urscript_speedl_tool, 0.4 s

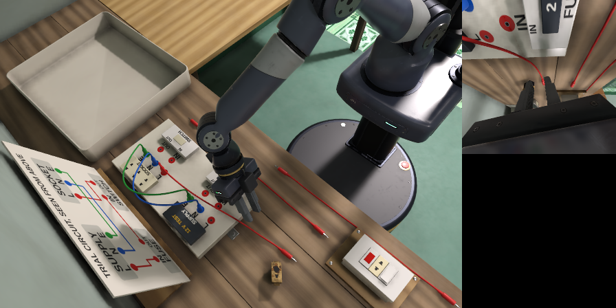R 4 778 301, 33 82 -47, 59 21 78, 23. Camera 853, -5 86 51, 100 6 0

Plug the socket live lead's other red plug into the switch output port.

speedl(in_tool([-0.086, -0.031, 0.080, -0.01, -0.33, 0.61]), a=5)
rq_move(201)
